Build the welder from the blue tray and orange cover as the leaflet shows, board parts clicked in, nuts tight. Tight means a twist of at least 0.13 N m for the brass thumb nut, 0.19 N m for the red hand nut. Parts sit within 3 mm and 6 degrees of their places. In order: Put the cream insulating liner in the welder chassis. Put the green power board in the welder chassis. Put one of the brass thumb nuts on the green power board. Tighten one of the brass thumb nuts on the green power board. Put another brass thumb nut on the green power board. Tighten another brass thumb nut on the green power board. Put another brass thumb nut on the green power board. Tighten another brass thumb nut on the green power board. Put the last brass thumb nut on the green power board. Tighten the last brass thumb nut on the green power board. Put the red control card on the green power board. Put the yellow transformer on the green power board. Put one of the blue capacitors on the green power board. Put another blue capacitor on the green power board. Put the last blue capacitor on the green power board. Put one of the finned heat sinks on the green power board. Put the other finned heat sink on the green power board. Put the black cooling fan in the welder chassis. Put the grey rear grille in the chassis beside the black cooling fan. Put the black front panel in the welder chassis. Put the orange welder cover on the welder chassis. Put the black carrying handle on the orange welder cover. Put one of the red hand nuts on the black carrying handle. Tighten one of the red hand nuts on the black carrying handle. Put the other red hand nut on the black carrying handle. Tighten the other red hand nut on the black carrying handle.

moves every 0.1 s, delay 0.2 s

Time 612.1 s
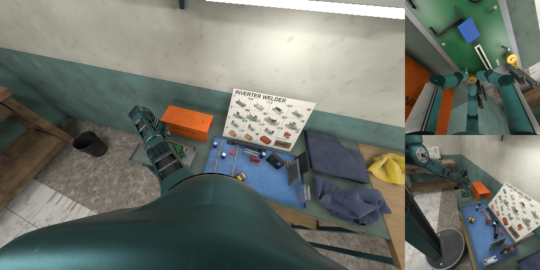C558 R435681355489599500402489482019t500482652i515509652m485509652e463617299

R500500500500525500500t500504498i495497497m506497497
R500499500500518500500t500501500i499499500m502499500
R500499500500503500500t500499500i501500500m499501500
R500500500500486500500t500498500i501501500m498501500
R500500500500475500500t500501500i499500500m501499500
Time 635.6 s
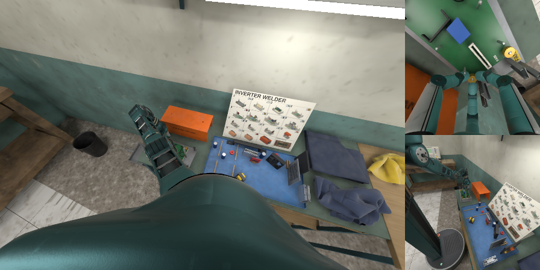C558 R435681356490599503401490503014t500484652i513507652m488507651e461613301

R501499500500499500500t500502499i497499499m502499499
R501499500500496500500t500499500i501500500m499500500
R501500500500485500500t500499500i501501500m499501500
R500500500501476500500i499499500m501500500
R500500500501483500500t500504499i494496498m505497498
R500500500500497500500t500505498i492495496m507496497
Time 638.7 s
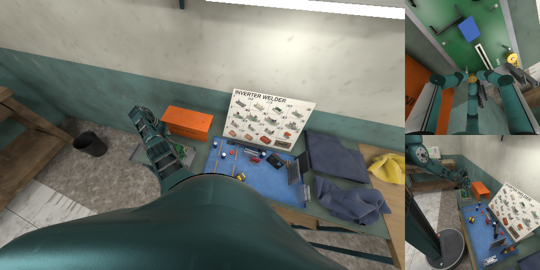C558 R435681356489599501402489482017t500482652i515509652m486508652e463617299

R500500500500524500500t500504498i493496497m507496497
R500500500500517500500t500501499i498499499m502499499
R500499500500503500500t500499500i501501500m499501500
R500500500500486500500t500498500i502501500m498501500
R500500500500475500500t500501500i499499500m501499500
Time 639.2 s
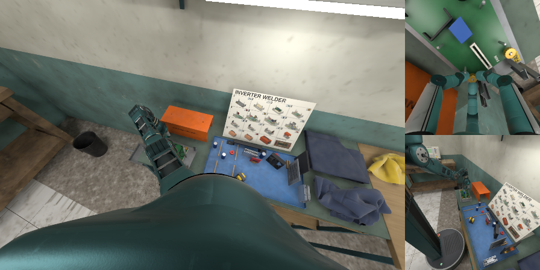C558 R435681356489599503401489501014t500484652i514508652m488507652e462613301

R501500500500483500500t500504499i494496498m506497498
R501500500500498500500t500508497i490494495m510494495
R500500500500514500500
R500500500500524500500t500504498i493496496m507496496
R500500500500517500500t500501499i498499499m502499499
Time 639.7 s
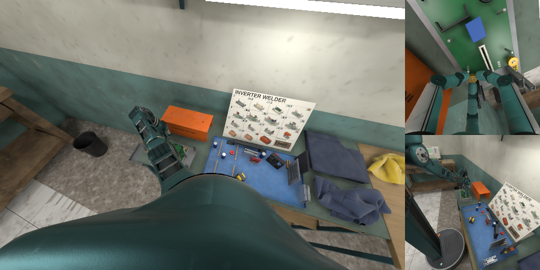C558 R435681356489599500403489478015t500484652i514508652m487507652e463617299

R500499500500503500500t500499500i501501500m499501500
R500499500500486500500t500498500i502501500m498501500
R500500500500476500500t500500501i499499500m501499500
R500500500500483500500t500504499i494497498m506497498
R500500500500497500500t500507497i490494495m510494495
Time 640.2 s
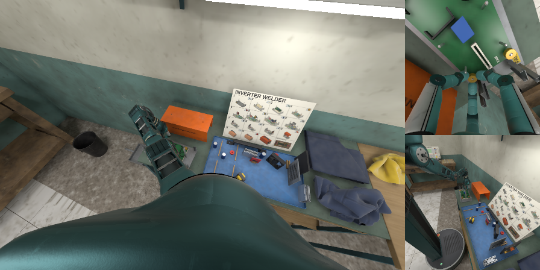C558 R435681356489599502401489492017t500483652i515509652m487508652e462615300

R500500500500514500500t500508496i489494494m511494494
R500500500500525500500t500505498i492495496m508496496
R501500500500517499500t500501499i498499499m502499499
R501499500500502500500t500499501i501501501m499501501
R500499500500486500500t500498500i502501500m498501500
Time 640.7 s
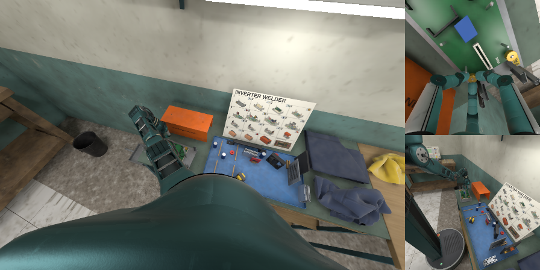C558 R435681356489599503401489498013t500484652i513508652m488507651e462614301

R500500500500476500500t500500501i499499500m501500500
R500500500500483500500t500504498i494497497m506497497
R500500500500497500500t500508497i490494495m510494495
R500500500500514500500t500506497m509495496
R500500500500525500500m509495496
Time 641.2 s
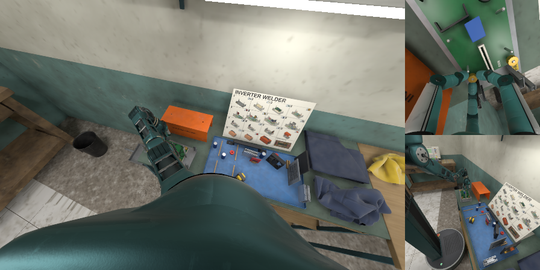C558 R435681356489599500403490478016t500483652i514508652m487507652e463617299

R501500499500518500500t500506497
R501499499500507500500
hold
R500500500
hold
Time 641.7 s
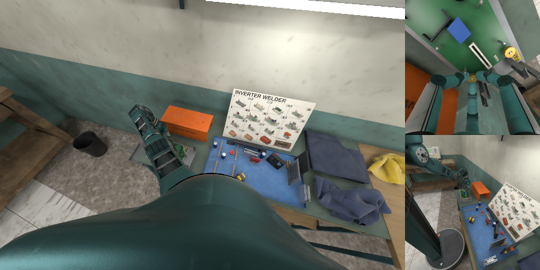C558 R435681356490599503401490503013t500484651i514508652m488507652e462613301

hold
R500500499500499500500t500504498i493496497m507496496
R501500499500496500500t500501499i498499499m502499499
R501500499500484500500t500499500i501500500m499500500
R501500500500475500500i499500500m501499500
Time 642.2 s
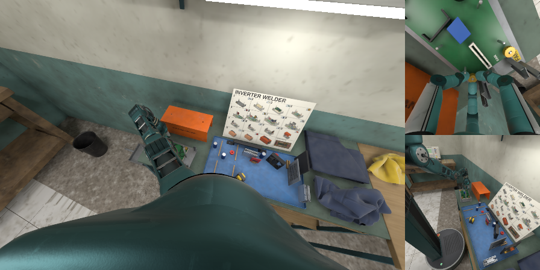C558 R435681356490599503401490503014t500484652i514508652m488507652e461613301

R501500500500483500500t500503499i495497498m506496497
R500500500500498500500t500507497i490494495m511494494
R500500499500514500500
R500500499500524500500t500505498i492495496m509495495
R500499500500518500500t500501500i498499499m503498499
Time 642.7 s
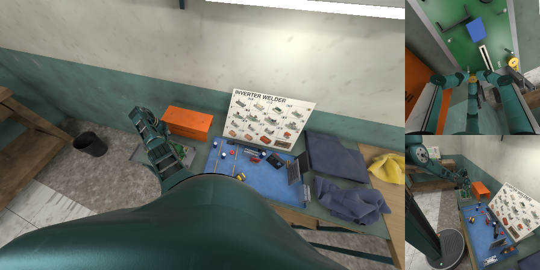C558 R435681356489599500403489479014t500485651i514508652m487507652e463617299

R500499500500503500500t500499500i501501500m499501500
R500500500500486500500t500498500i502501500m498501500
R500500500500475500500t500499500i499499499m502499499
R500499500500483500500t500503499i494497497m507496497
R500500500500498500500t500506498i491495496m510494495
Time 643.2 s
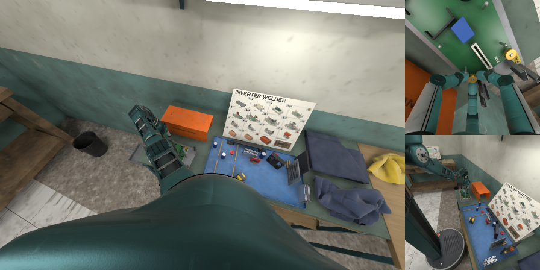C558 R435681356489599502401489493017t500483651i515509652m486508652e462615300

R500500500500514500500t500504499i493496498m508496497
R500500499500524500500i495497498m506497497
R501500499500517500500t500501499i499499499m502499499
R501500500500503500500t500499500i501501500m499500500
R500500500500486500500t500498500i502501500m499501500
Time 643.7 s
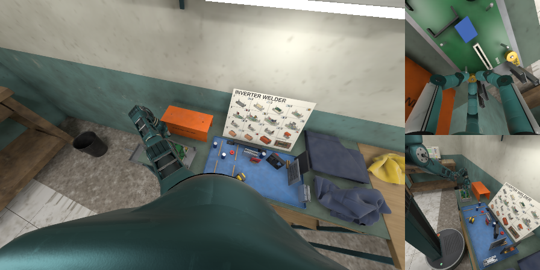C558 R435681356489599502401489492014t500484651i513508652m488507652e462614300

R500500500500475500500t500499501i499500500m502499499
R500500500500483500500t500503499i495497498m506496497
R500500500500498500500t500506498i492495496m509495495
R500500500500514500500t500506498i491495496m510494495
R500499500500524500500t500504498i494496497m507496496
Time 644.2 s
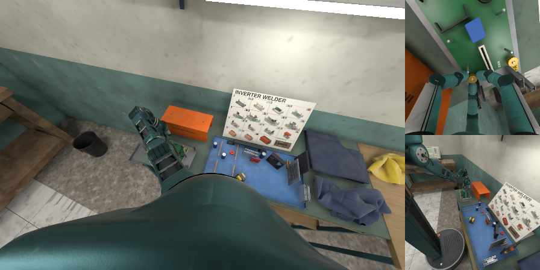C558 R435681356489599500403489478016t500483652i514508652m487508652e463617298

R501499500500517500500t500501499i498499499m502499499
R500499500500503500500t500499500i501501500m499501500
R500499500500486500500t500498500i502501500m498501500
R500500500500476500500t500499501i499500500m501500500
R501500500500483500500t500503499i495497498m505497498
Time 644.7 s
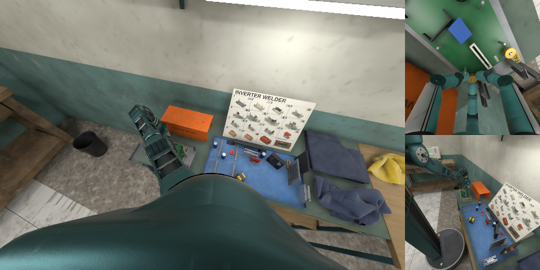C558 R435681356490599503401490500015t500483651i514508652m487507652e462614301

R501500500500497500500t500506498i492495496m509495496
R500500500500514500500t500506497i491495496m510494495
R500500500500525500500t500502499i495497498m505497498
R500500500500517500500t500501500i499499500m501499500
R500499500500503500500t500499500i501501500m499501500
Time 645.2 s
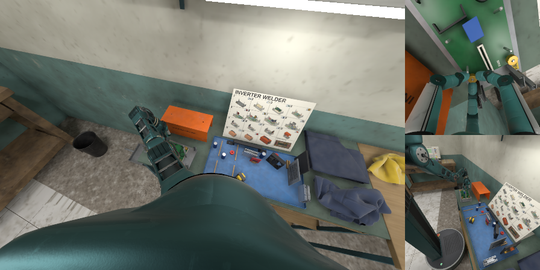C558 R435681356489599501402489482014t500484651i514508651m487507652e462616300

R500500500500486500500t500498500i502501500m498501500
R500500500500475500500t500499500i499499499m502499499
R500500500500483500500t500504499i494497498m506496497
R501500500500497500500t500507498i490494496m510494495
R500500500500514500500i491495496
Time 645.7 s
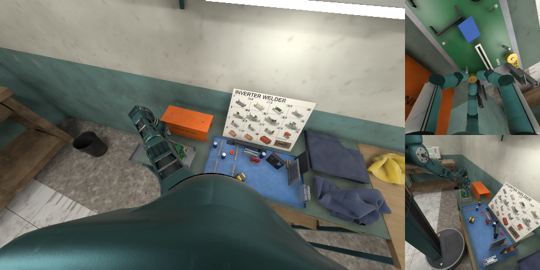C558 R435681356489599501402489482017t500482651i515509652m486508652e463616299

R500500500500525500500t500504498i494496497m507496497
R501500500500517500500t500501499i498499499m502499499
R501500500500503500500t500499500i501501500m499501500
R500500500500486500500t500498500i501501500m498501500
R500500500500475500500t500499501i499500500m501500500
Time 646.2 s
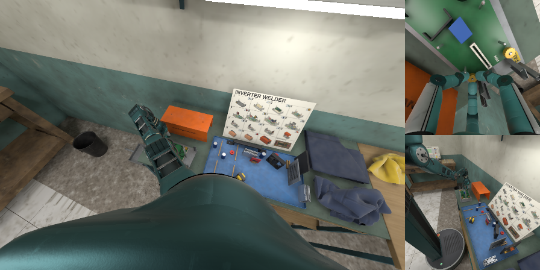C558 R435681356489599503401489501014t500484651i514508652m488507652e462613301

R500500500500483500500t500503499i495497498m505497498
R500500500500498500500t500507498i490494496m510494496
R500500500500514500500t500509496i488493493m512493493
R500500500500524500500t500504498i493496496m507496496
R501500500500517499500t500501499i498499499m502499499
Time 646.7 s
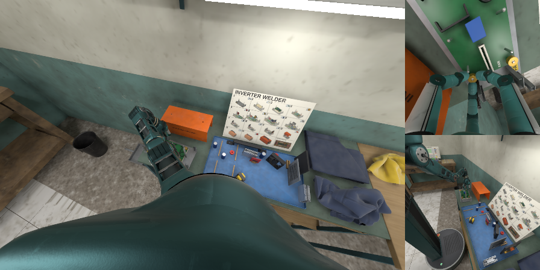C558 R435681356489599500403489479014t500484651i514508652m488507652e463617299

R501499500500503500500t500499500i501501500m499501500
R500499500500486500500t500498500i502501500m498501500
R500500500500475500500t500499501i499500500m501500500
R500500500500483500500t500503499i495497498m505497498
R500500500500498500500t500507498i490494496m510494496
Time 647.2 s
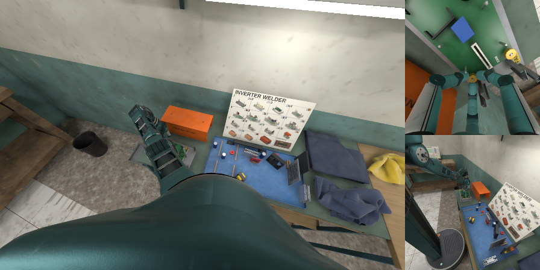C558 R435681356489599502401490493017t500483651i515509652m487508652e462615300

R500500500500514500500t500509496i487493493m513493493
R500500500500525500500t500505498i492495496m508495496
R501500499500518500500
R501499499500506500500
hold
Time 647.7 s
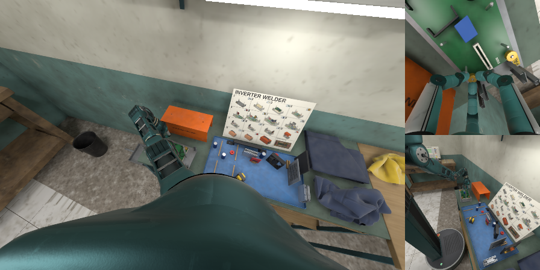C558 R435681356489599502401490492013t500484651i513508651m488507652e462614301

R500500500
hold
hold
Rt500504498i494497497m506496497
R501500499500496500500t500501499i498499499m502499499
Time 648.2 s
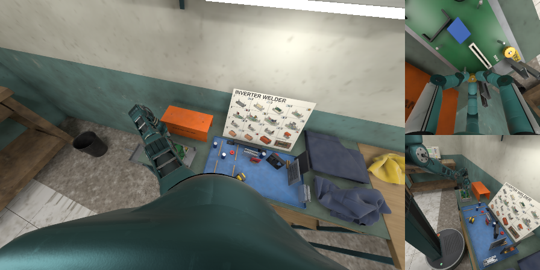C558 R435681356490599503401490503013t500484651i513508651m488507652e461613301

R501500500500484500500t500499500i501500500m499500500
R501500500500475500500t500498500i501501500m499501500
R501499499500482500500
hold
Rt500501500
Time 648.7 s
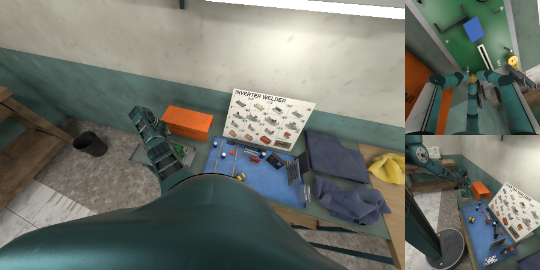C558 R435681356489599500402489482017t500483651i515509652m487508652e463616299

Rt500501500
Rm501499499
R500500500
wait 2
R500500500500501500500t500500501i499500501m499500500
R499500500500504500500i499499499m502499499
R499500500500515500500t500503499i494497497m507496497
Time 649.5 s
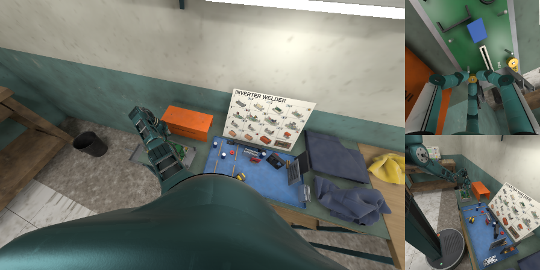C558 R435681356489599500403490477017t500483651i515509652m486508652e463618298

R500500500500525500500t500505498i492495496m509495496
R501500500500518500500t500503498i495497498m505497497
R501499500500502500500t500499500i501500500m499500500
R501499500500485500500t500497501i503502501m496502501
R501500500500476500500t500499500i500500501m500500501
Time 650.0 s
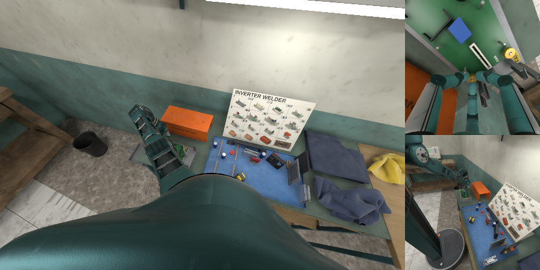C558 R435681356490599503401490501014t500484652i513508651m488507651e462613301

R500500500500483500500t500504499i495497498m505497498
R500500500500497500500t500508497i490494496m510494496
R499500500500514500500t500509496i488493493m512493493
R500500500500525500500t500504498i494496496m507496496
R500500500500517500500t500501499i498499499m502499499
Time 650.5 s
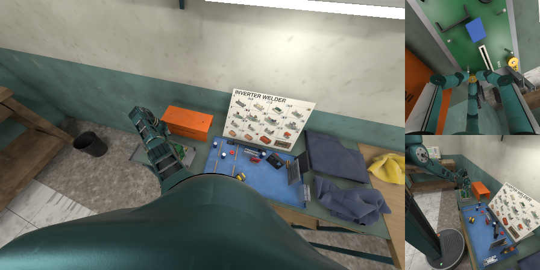C558 R435681356489599500403490478015t500484652i514508652m487508652e463617299

R500499500500503500500t500499500i501501500m499501500
R500499500500486500500t500498500i502501500m498501500
R500500500500475500500t500499501i499500500m501500500
R500500500500483500500t500503499i495497498m505497498
R500500500500497500500t500506498i491495496m509495496
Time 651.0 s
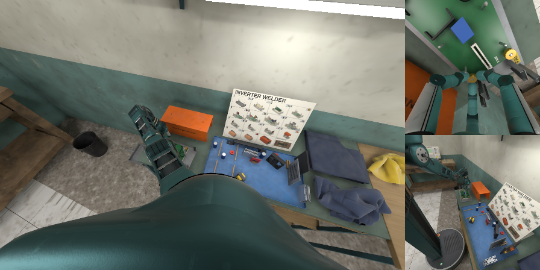C558 R435681356489599502401490493017t500483651i515509652m486508652e462615300

R500500500500514500500t500505498i493496497
R500500500500525500500i495497497m506497497
R500500500500518500500t500501499i499499499m501499499
R500500500500503500500t500499500i501501500m499501500
R500500500500485500500t500498500m498501500
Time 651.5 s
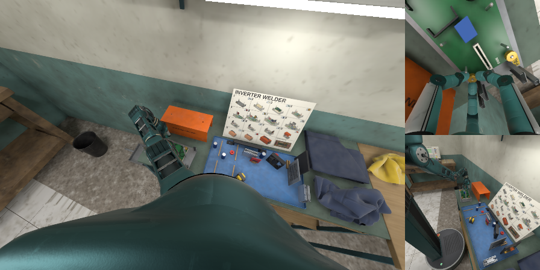C558 R435681356489599502401490492014t500484651i513508651m488507651e462614301

R500500500500475500500m500500501
R501500500500483500500t500503499i496497498m505497498
R501500500500497500500t500507498i491495496m509495496
R500500500500514500500t500509496i488493494m512493493
R500500500500525500500t500505498i493496497m507496496
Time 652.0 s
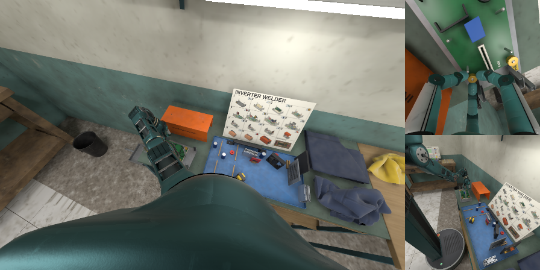C558 R435681356489599500403490479017t500482651i515509651m486508652e463617299

R500499500500518500500t500501499i498499499m502499499
R500499500500503500500t500498500i501501500m499501500
R500500500500486500500
R500500500500475500500t500499501
R501500500500482500500t500503499i495497498m505497498
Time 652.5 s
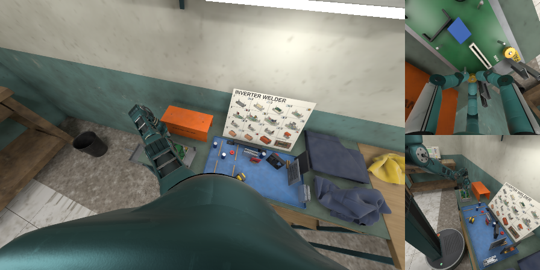C558 R435681356490599503401490502015t500484651i514508651m487507652e462613301

R501500500500497500500t500504499i494497498m506496498
R500500500500515500500t500505498i493496497m507496497
R500500500500525500500t500503499i495497498
R500500500500517500500t500501499i499499499m501499499
R500500500500503500500t500499500i501501500m499501500
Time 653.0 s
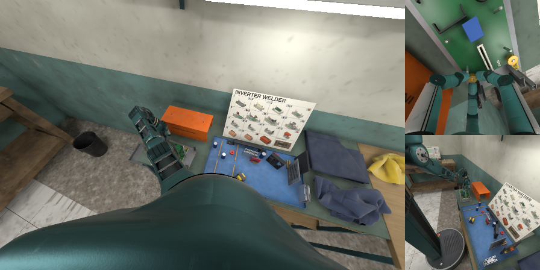C558 R435681356489599501402489482014t500484651i514508651m488507652e462615300

R500500500500486500500
R500500500500475500500t500498501
R501500500500483500500t500502499i496498498m505497498
R501500500500497500500t500506498i492495496m509495496
R500500500500514500500t500508497i489494495m511494494
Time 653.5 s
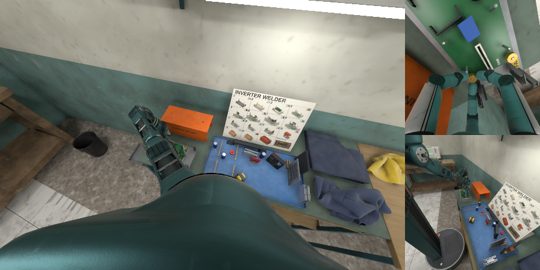C558 R435681356489599501401489488017t500483651i515509651m487508652e463616299

R500500499500525500500t500505498i492496497m508495496
R500499500500518500500t500502499i495497498m505497497
R500499500500503500500t500499500i500500501m499500500
R500500500500485500500t500497501i503502501m496503501
R500500500500475500500t500498501i500500501m500500501
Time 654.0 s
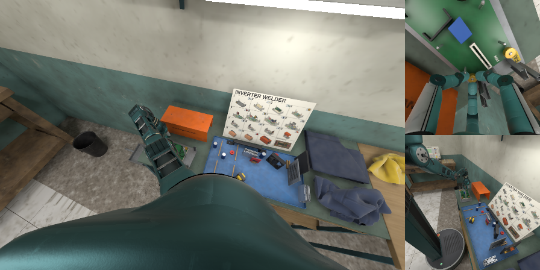C558 R435681356490599503401490502014t500484651i514508651m488507651e461613301

R500500500500483500500t500503499i495497498m505497498
R500500500500497500500t500507497i491495495m510494495
R500500500500514500500t500509496i488493493m512493493
R500500500500525500500
R501499500500519500500
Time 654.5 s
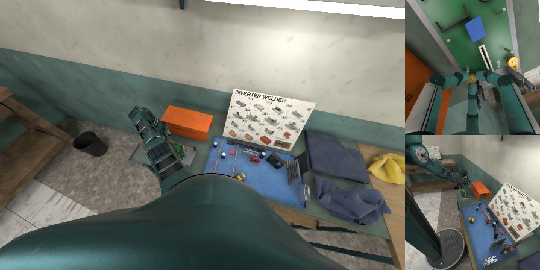C558 R435681356489599500403489479014t500483651i513508652m488507651e463617299

hold
Rm511494494
hold
hold
hold
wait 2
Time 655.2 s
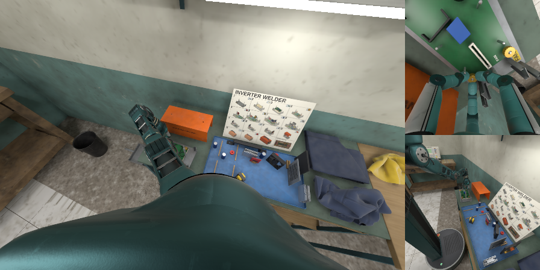C558 R435681356490599503401489503013t500484651i513508651m488507651e462613301

hold
R501498500500499500500t500504498i494497497m506497497
R501498500500496500500t500499500i499500500m501500500
R501499500500485500500i501500500m499500500
R501499500500476500500t500498501
R501499499500483500500t500503499i493496497m506497497
R501500499501497500500t500507498i489493495m510494495
R500501500500514500500t500508496i487493493m512493493
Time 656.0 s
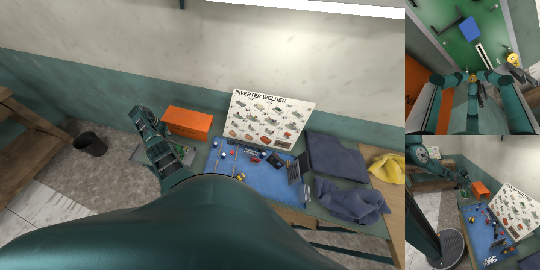C558 R435681356489599500402489483017t500483651i515509652m487508652e463616299

R500501500500525500500t500504498i493496496m507496496
R500500500500518500500t500500499i498499499m502499499
R500500500500503500500t500498500i501501500m499501500
R500500500500486500500
R500500501500475500500t500497501
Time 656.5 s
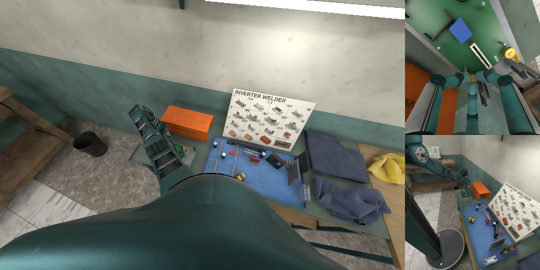C558 R435681356489599503401489501013t500485651i513508651m488507651e462614301

R501500500500482500500t500501500i495497498m504497498
R501500500500497499500t500505499i491495496m508495497
R500500500500514500500t500508497i488493494m511494494
R500500500500525500500m511494494
R501500500500518500500t500504498i492496496m507496496
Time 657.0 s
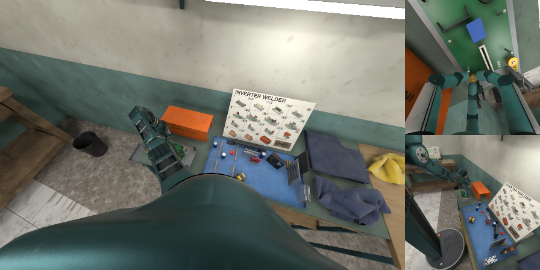C558 R435681356489599500403490479015t500484651i514508651m487507651e463617299

R501500500500503500500t500499501i499499500m499500500
R501500500500486500500t500496502i503502501m495503502
R500500501500475500500t500498501i500500501m499501501
R500501501500482500500t500503499i494497497m505497498
R500500500500497500500t500508496i488493494m512493494
